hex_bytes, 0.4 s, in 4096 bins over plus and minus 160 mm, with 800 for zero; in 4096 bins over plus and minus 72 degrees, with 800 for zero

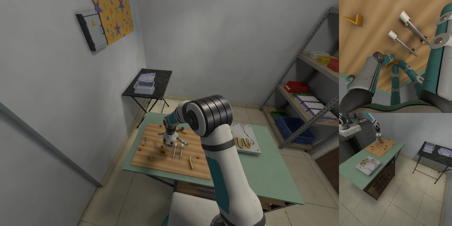R 9 799 492, 1 100 0, -41 1 -91, 13, tips 0 -14 147, 113 -37 129, 8 12 146, -9 12 147, -113 -37 129. Base. Head 11 44. Camera 1713, 0 70 72, 100 0 0

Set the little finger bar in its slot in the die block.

55F99281A7F38016E3EB9800800800800800800800800800800800800800800800800800800800800
